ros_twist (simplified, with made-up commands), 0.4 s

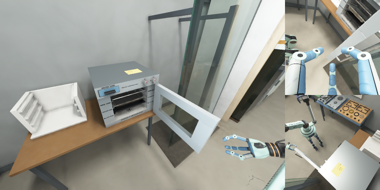R 212 -379 211, 59 63 -51, 73 -69 0, 54, tips 0 -35 147, 30 17 147, -30 17 147. Base. Head -17 33. Camera 59 183 769, 80 -25 -55, -30 -95 0

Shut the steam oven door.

twist: {linear: {x: 0.182, y: -0.132, z: 0.001}, angular: {x: 0.00, y: 0.00, z: 0.00}}
gripper: {position: 0.053}
thumb: {thumb_x: 0.000, thumb_y: 0.000, thumb_z: 0.000}
index: {index_x: 0.000, index_y: 0.000, index_z: 0.000}
middle: {middle_x: 0.000, middle_y: 0.000, middle_z: 0.000}
cmd_vel: {linear: {x: 0.000, y: 0.000}, angular: {z: 0.000}}
head: {pan: 0.00, tilt: 0.00}
